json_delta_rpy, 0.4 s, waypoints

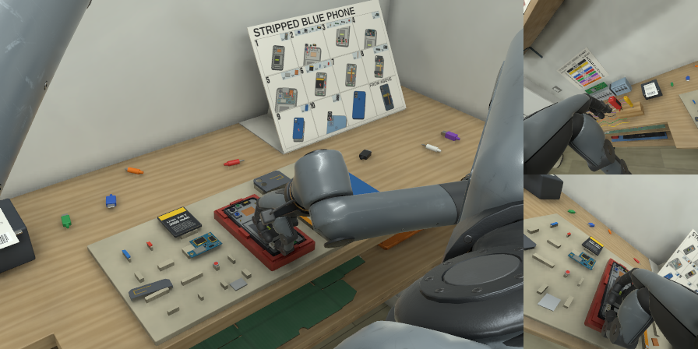R 418 -258 39, -1 0 -100, 80 -59 -1, 2, tips 17 32 108, 25 57 109, 6 44 67, -13 41 60. L 517 194 447, 0 0 -100, -100 0 0, 96, tips 17 13 122, 29 -106 123, 6 -107 125, -18 -107 121. Base. Camera 125 413 662, 36 -76 -55, -90 -43 1

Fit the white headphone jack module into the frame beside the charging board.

{"right": {"position": {"x": -0.9, "y": -0.6, "z": -5.3}, "rotation": {"roll": -0.1, "pitch": 0.1, "yaw": 1.2}, "grip": 0.00, "thumb": {"thumb_x": 0.8, "thumb_y": 3.5, "thumb_z": -1.3}, "index": {"index_x": 0.0, "index_y": -3.2, "index_z": -1.5}, "middle": {"middle_x": 0.0, "middle_y": 0.0, "middle_z": -0.1}, "ring": {"ring_x": 0.1, "ring_y": 0.0, "ring_z": -0.1}}, "left": {"position": {"x": 0.1, "y": -0.2, "z": 0.0}}}
